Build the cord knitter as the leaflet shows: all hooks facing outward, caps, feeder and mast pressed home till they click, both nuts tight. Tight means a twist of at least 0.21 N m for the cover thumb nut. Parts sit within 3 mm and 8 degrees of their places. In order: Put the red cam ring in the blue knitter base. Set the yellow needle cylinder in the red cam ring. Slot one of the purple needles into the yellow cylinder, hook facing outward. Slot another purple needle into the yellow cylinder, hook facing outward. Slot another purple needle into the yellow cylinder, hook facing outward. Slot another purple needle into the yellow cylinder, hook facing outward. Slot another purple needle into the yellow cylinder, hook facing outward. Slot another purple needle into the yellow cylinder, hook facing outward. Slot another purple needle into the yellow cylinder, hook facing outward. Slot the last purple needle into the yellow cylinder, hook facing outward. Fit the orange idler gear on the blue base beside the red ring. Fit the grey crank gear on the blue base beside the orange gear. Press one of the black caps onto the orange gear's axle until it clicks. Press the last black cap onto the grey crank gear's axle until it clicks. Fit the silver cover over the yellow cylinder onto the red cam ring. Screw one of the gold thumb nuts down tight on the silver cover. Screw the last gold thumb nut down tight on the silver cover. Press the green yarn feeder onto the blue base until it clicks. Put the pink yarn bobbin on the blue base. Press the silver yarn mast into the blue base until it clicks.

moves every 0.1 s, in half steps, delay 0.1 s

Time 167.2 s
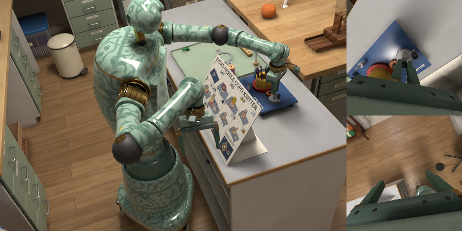C542 R491737466505591458401500488110e436698440 L581784588499600501438500422014e525727633

L500510500
L500506500
hold
hold
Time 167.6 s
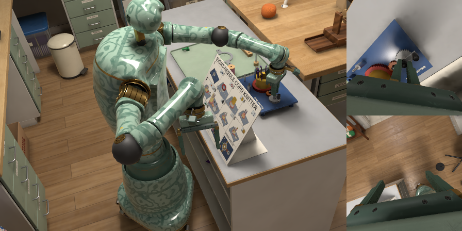C542 R491737466505591458401500488110e436698440 L581786588499600501438500422014e525728632

hold
L499504502
L499510502
L498512499
L498514499
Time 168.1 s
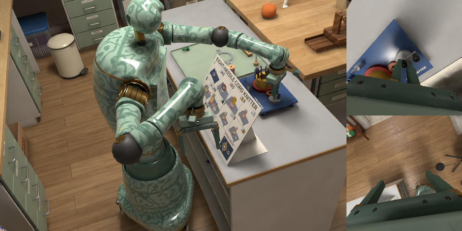C542 R491737466505591458401500488110e437698440 L581787588499600501438500422014e525729632

L498520499
L497522501499500502500
hold
L497524501
